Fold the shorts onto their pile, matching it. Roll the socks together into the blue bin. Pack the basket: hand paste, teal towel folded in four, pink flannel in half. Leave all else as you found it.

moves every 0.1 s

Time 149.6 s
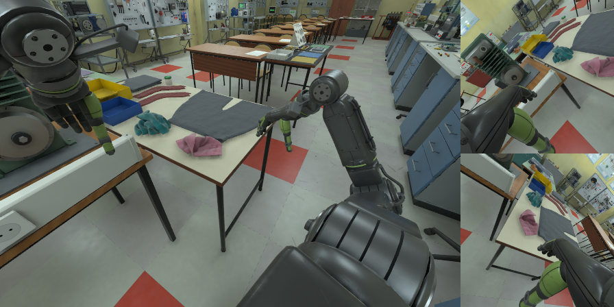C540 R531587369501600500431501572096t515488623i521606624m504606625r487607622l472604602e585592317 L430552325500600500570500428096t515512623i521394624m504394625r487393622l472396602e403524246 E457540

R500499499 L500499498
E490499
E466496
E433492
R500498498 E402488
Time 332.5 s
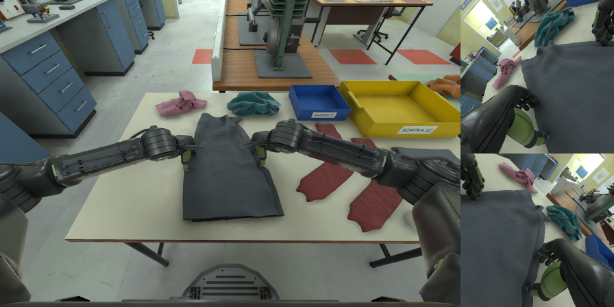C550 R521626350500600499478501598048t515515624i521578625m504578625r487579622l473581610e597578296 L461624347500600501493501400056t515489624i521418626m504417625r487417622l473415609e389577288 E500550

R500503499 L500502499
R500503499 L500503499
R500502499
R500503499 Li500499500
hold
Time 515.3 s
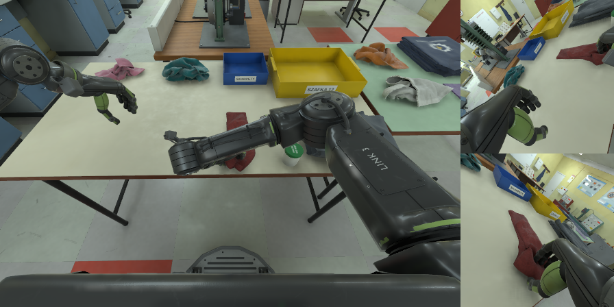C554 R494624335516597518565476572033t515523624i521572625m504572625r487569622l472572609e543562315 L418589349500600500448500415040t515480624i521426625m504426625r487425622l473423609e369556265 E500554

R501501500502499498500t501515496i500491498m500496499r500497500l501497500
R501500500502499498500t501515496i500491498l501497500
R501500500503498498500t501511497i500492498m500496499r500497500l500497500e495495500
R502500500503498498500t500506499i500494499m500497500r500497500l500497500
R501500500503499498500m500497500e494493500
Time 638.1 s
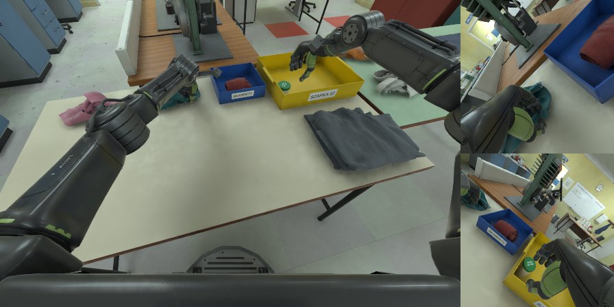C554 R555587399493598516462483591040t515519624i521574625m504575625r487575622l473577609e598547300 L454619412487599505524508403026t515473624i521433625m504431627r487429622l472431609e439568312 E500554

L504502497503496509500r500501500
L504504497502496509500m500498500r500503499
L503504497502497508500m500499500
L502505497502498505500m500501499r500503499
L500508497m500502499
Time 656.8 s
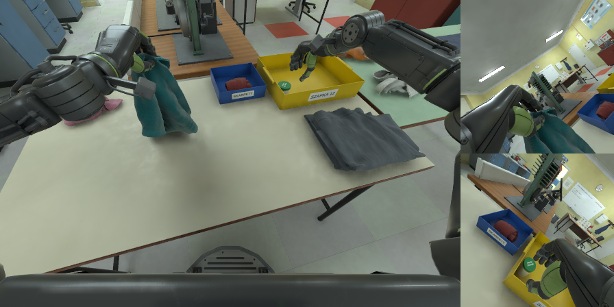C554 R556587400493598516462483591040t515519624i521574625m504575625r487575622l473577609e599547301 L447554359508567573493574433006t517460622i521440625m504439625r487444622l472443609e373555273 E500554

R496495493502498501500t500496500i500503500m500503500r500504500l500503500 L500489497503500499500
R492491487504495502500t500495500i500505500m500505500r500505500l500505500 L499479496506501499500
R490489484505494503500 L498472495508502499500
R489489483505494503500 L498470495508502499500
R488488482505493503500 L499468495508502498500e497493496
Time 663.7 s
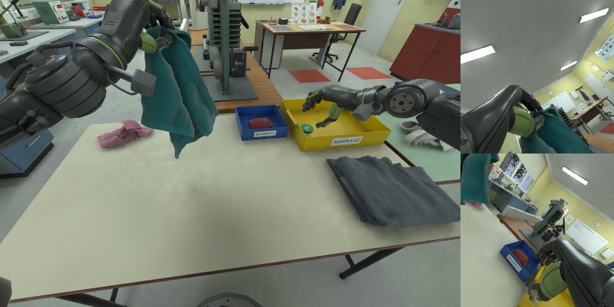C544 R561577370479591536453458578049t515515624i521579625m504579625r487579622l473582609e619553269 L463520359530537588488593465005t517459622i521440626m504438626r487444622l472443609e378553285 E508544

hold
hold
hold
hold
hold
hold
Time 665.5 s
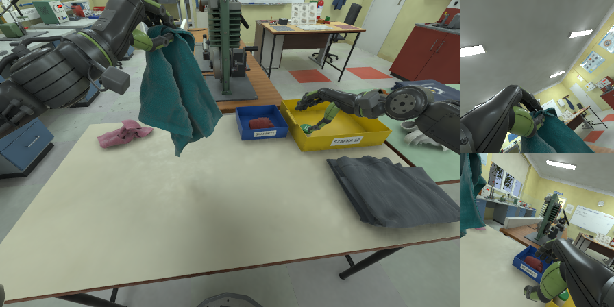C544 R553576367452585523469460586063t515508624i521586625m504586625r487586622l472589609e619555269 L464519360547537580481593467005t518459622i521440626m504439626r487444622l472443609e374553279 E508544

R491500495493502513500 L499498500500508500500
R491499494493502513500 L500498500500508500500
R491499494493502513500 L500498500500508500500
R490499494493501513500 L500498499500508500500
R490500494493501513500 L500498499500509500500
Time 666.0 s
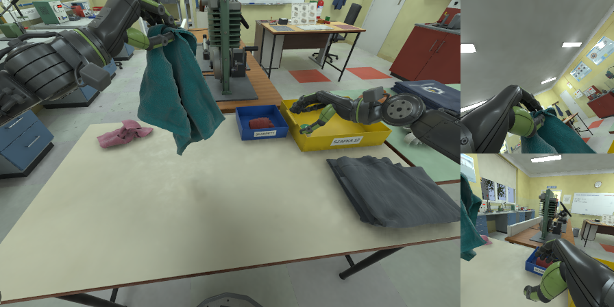C544 R547576364433573513481466592063t515508624i521586625m504586625r487586622l472589609e620558269 L464519360558538572477593470005t518459622i521440626m504439625r487445622l472443609e373552277 E508544

R490500495493502513500 L500498500500509500500
R490500495492502514500 L501498500501509500500
R490500494492502513500 L502498499500509500500
R490500494493501513500 L501498499500508500500
R490500494494501513500 L500497500500508500500
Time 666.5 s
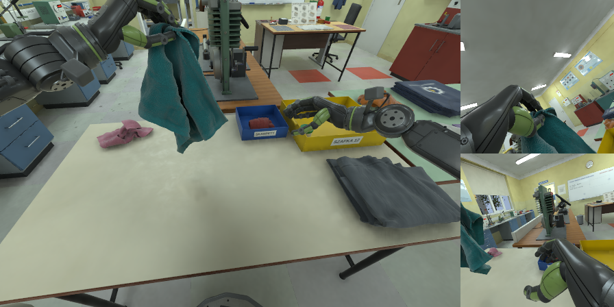C544 R541576361418556507492476597063t515508624i521586625m504586625r487586622l472589609e619563268 L465518360569537562472593475004t518459622i521440626m504439625r487445622l472443609e372544275 E508544

R490500494493502513500 L500498500500508500500
R491500494493502512500e500503499 L500498500500508500500
R491500494494502512500 L500500500500507500500
R490500494494501512500 L501499500500507501500
R491501495493501512500 L501499500500507501500
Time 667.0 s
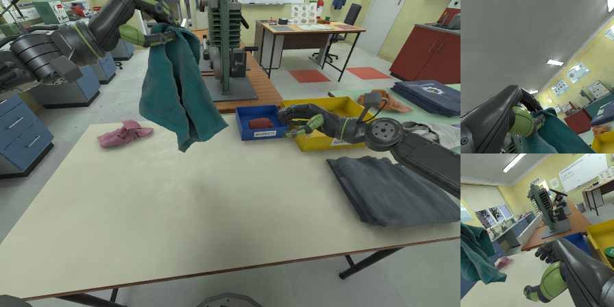C544 R535576358407536504499488599063t515508624i521586625m504586625r487586622l472589609e619567267 L465518360577537552469593479004t519459622i521440625m504440625r487445621l472443609e374535274 E508544

R491500495494501511500 L501498499500507500500
R492500494495501510500 L501498499500507500500
R492500495495501510500 L500498500500507500500
R493500496495501509500 L501498500500506500500
R496499497497501505500
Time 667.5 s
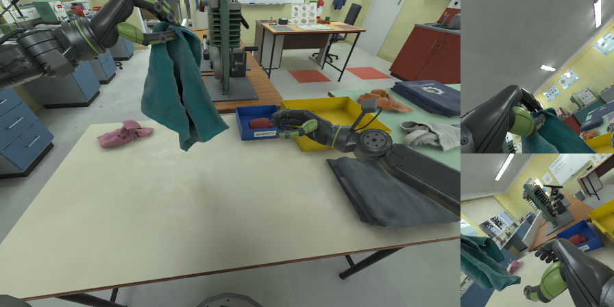C544 R530576356402518503503499600063t515508624i521586625m504586625r487586622l472589609e618572267 L465517360583537541467593483004t519459622i521440625m504440625r487445621l472443609e376532277 E508544

hold
hold
hold
hold
hold
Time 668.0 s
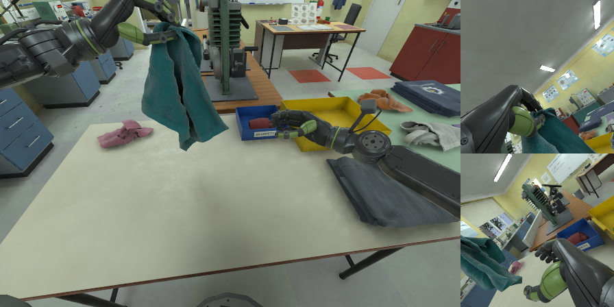C544 R530576356402517503503500600063t515508624i521586625m504586625r487586622l472589609e619571267 L465517360583537541467593483004t519459622i521440625m504440625r487445621l472443609e376532277 E508544

hold
R501499499
hold
hold
hold
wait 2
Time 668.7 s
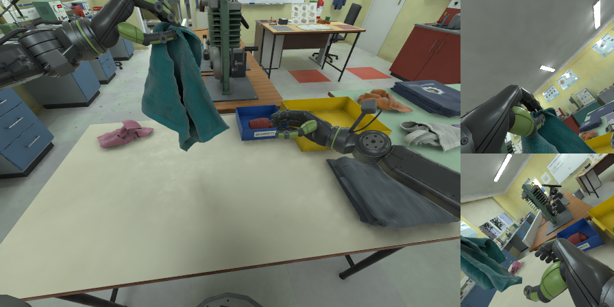C544 R530576356402517503503500600063t515508624i521586625m504586625r487586622l472589609e619572267 L465517360583537541467593483004t519459622i521440625m504440625r487445621l472443609e376532277 E508544

hold
hold
hold
hold
hold
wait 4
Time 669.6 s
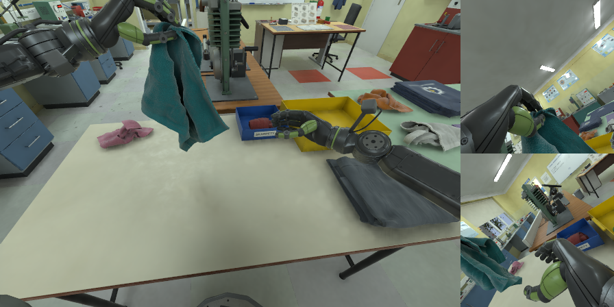C544 R530576356402517503503500600063t515508624i521586625m504586625r487586622l472589609e619572267 L465517360583537541467593483004t519459622i521440625m504440625r487445621l472443609e376532277 E508544

R492499500500499501500t500505500i500496500m500496500r500497500l500499500
R484499501500498501500t500506500i500495500m500495500r500495500l500497500
R479499501500497501500i500495500m500495500l500497500
R478498500500497501500t500504500i500495500m500495500r500495500l500496500
R476498500500497501500t500505500i500497500m500499500l500495500
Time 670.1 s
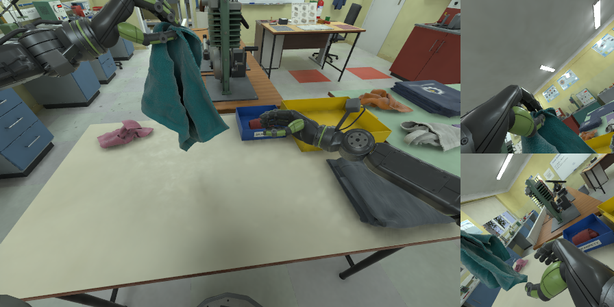C544 R521576356401516499499500600051t515514624i521580625m504580625r487580622l473584610e615572272 L465518360583537541467593483004t519459622i521440625m504440625r487445621l472443609e377532277 E508544

R476498500500497501500t500502500m500498500l500497500
R475498499500497501500t500507500i500496500m500498500l500498500
R475499498500497501500t500503500i500495500m500495500r500495500l500497500
R474499498500498501500t500504500i500495500m500495500
R474499498500499501500t500503500i500495500m500495500r500495500l500496500
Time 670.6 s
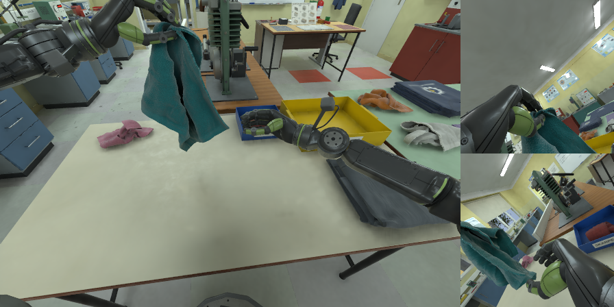C544 R507576356401514494494500600040t515520624i521574625m504575625r487575622l473579610e609572279 L465517360583537541467593483004t519459622i521440625m504440625r487445621l472443609e377532277 E508544

R475499496500499500500t500499500i500499500m500499500r500496500l500494500
R476499496t500507499i500496499m500498499
R477499496t500502500i500499500m500498500l500497500
R478499496t500506499i500496499
R480499497t500499501i500501501
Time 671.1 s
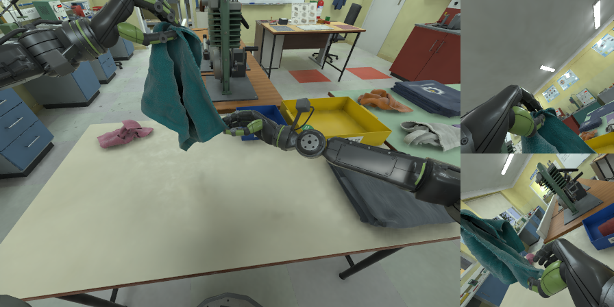C544 R494576355401514493493500600031t515524624i521570625m504572625r487572622l472574610e603564287 L465517360583537541467593483004t519459622i521440625m504440625r487445621l472443609e377532277 E508544

R483499497t500505500i500498500m500499500
R490499498t500498501i500502501
R497499498t500498500
hold
hold
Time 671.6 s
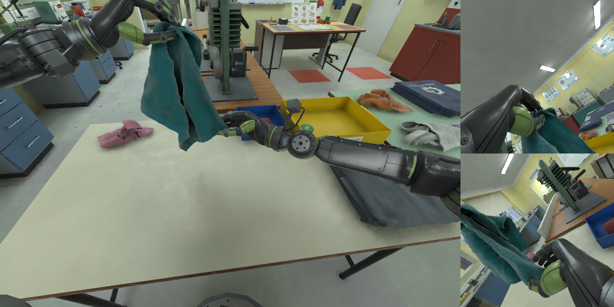C544 R490576354401514493493500600033t515523624i521571626m504571625r487572622l472574610e600560290 L466517360583537541467593483004t519459622i521440625m504440625r487445621l472443609e377532277 E508544

hold
hold
hold
hold
hold
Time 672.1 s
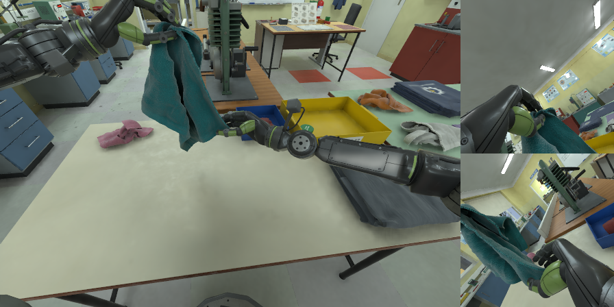C544 R490576354401514493493500600034t515522624i521571626m504571625r487572622l472574610e600560290 L465517360583537541467593483004t519459622i521440625m504440625r487445621l472443609e377532277 E508544

hold
hold
hold
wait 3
Rt500501500i500498500r500497500l500497500
Rt501506499i500495499m500498500
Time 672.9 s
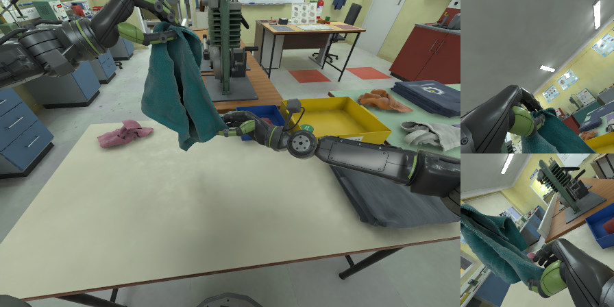C544 R490576354401514493493500600033t515523624i521571626m504571625r487571622l472573610e600560290 L465517360583537541467593483004t519459622i521440625m504440625r487445621l472443609e377532277 E508544

Rt500501500i500498500m500499500
Rt501508499i500495499m500498500
Rt500499500i499500500r500498500l500497500
Rt500505499i500497499m500498499r500498500
Rt499497501i500501500m500499500
Rt500505499i500497499m500499499
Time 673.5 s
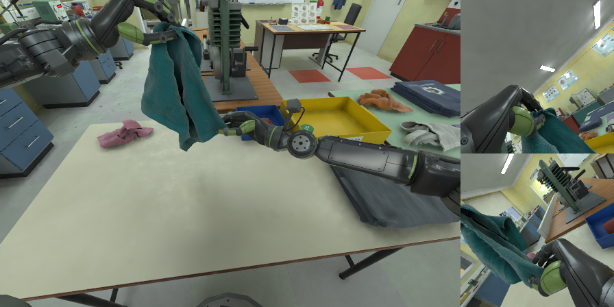C544 R490576354401514493493500600024t515528624i521566625m504569625r487567622l472569610e600560290 L465517360583537541467593483004t519459622i521440625m504440625r487445621l472443609e377532277 E508544

Rt501511498i500494499m500497500
Rt500499501i500501501m500500501
Rt500500501i500501500m500500501
Rt499493501i500503501m500499500
Rt500499500m500499500r500497500l500498500
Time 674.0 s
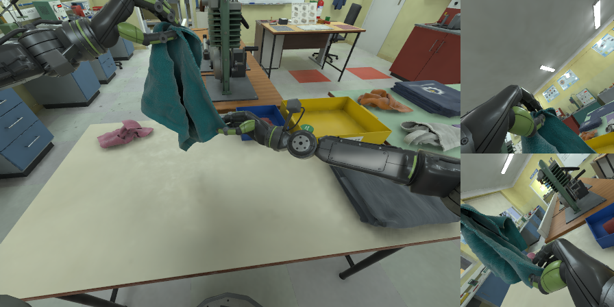C544 R490576354401514493493500600021t515530624i521565625m504568625r487567622l472568610e600560290 L465517360583537541467593483004t519459622i521440625m504440625r487445621l472443609e377532277 E508544

Rt500505499i500498500m500498499
Rt500501500i500501500m499500500
Rt500506498i500497499m500498499
Rt500500501i500497501m500496501r500498500l500497500
Rr500498500
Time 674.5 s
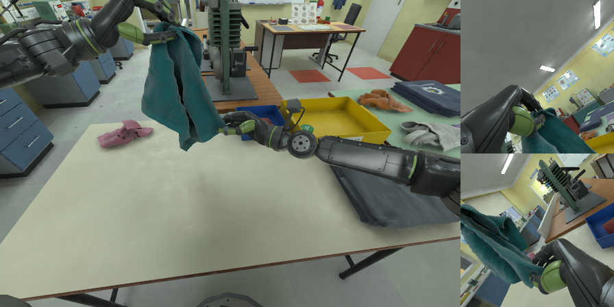C544 R490576354401514493493500600015t515534623i521563625m504565625r487564622l472566610e600560290 L465517360583537541467593483004t519459622i521440625m504440625r487445621l472443609e377532277 E508544

Rt500496501i500502500m500501500
Rt500500501i500499500m500498500r500497500l500497500
Rt500501500i500497500r500494500l500494500
Rt500507498i500494499m500496499r500494500
Rt500502500i500498500m500499500r500499500l500500499
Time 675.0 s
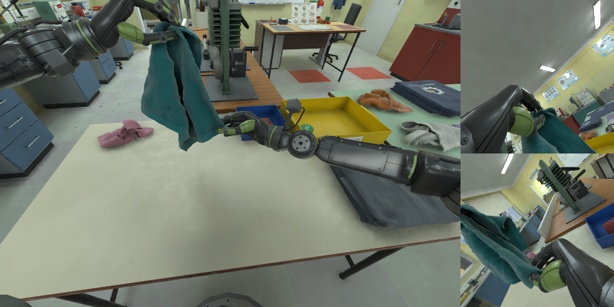C544 R490576354401514493493500600012t515533624i521560626m504561625r487558622l472559610e600560290 L465517360583537541467593483004t519459622i521440625m504440625r487445621l472443609e377532277 E508544

Rt500508498i500497499m500498499r500502500
Rt500499500i500501500m500501500r500499500l500499500
Rt501506498i500495499m500497499r500496500l500496500
Rt501511496i500493498m500496499
Rt501515495i499491497m500495499
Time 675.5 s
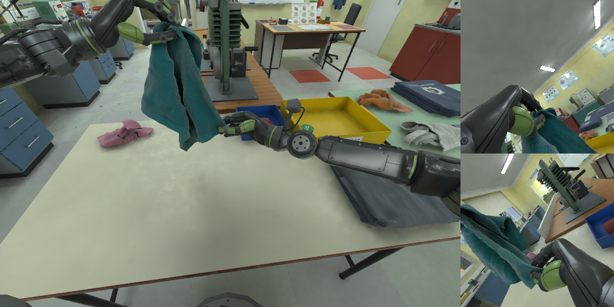C544 R490576354401514493493500600002t516540622i521556625m504559624r487555622l472557609e600560290 L465517360583537541467593483004t519459622i521440625m504440625r487445621l472443609e377532277 E508544

hold
Ri499492497m500497499r500499500l500499500
hold
Rt501512495r500499500l500498500
Rm500496499r500499500
hold
Ri500491497
Rr500499500
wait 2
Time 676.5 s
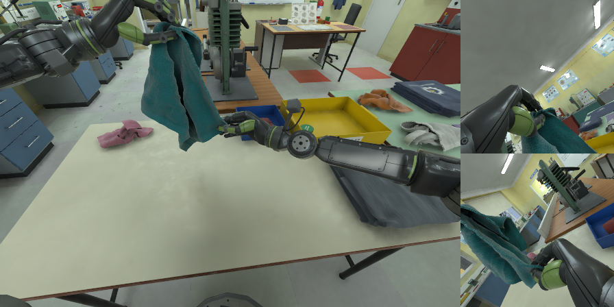C544 R490576354401514493493500600000t516541622i521556625m504557625r487552622l472554609e600560290 L465517360583537541467593483004t519459622i521440625m504440625r487445621l472443609e377532277 E508544

R509490500504500497500t501513495 L501498498500499501500
R518481501508500494500i499491497 L501498499499498502500
R523476501510500493500 L501499499499498502500
R523476501511500492500i499490497m501497499l500499500 L502499499499498502500
R522475502512500492500m501497499r500499500 L501499500499497502500
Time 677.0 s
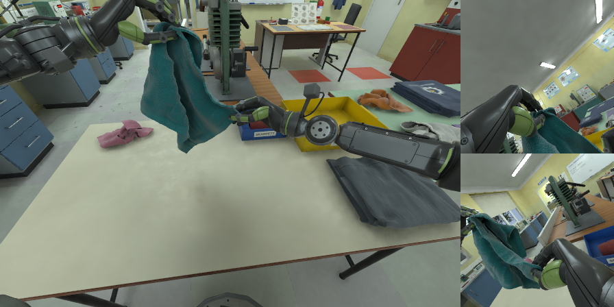C544 R499566356404526497492485599000t516542622i521556625m504556624r487552622l472554609e605554286 L465517361581540543465592480004t519459622i521440625m504440625r487445621l472443609e376531276 E508544

R522474502512500491500 L501499500499497503500
R522473502512500491500m500497499e509486490 L501500500499497503500
R522472502512500491500i500490496e509487490 L501499499499497502500
R520471502513500491500 L501500499499497502500
R519470502514500490500 L501499499499497503500
